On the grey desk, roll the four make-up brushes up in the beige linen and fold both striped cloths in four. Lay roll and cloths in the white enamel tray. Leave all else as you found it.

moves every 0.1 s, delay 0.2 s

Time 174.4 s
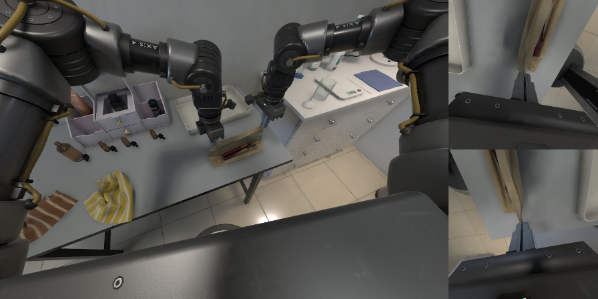C555 R536615358500600500458500591002e587523334 L484615334500600500542500409002e431523314 E489555

L500500500
hold
hold
R497498504 L498498504
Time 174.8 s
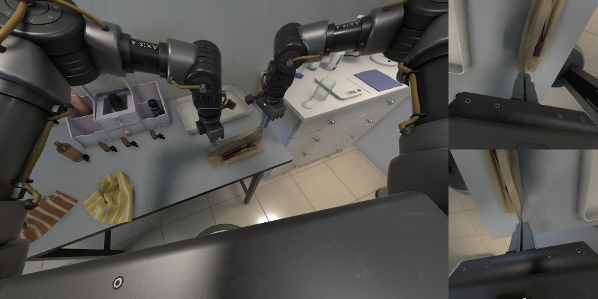C555 R536615358500600500458500591002e587523334 L484615334500600500542500409002e430523314 E489555

R494495510 L494495510
R492495515 L491495515
R491496517 L491496517
R491498517 L492498517
R491499517 L492499517
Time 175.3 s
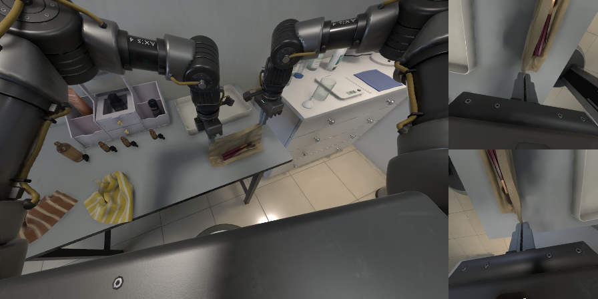C555 R534613362500600500458500591002e584522335 L482613338500600500542500409002e430522314 E489555

R491501517 L491501517e501499500
R491503518 L490503518
R491507519 L490507519
R491511519 L490511519
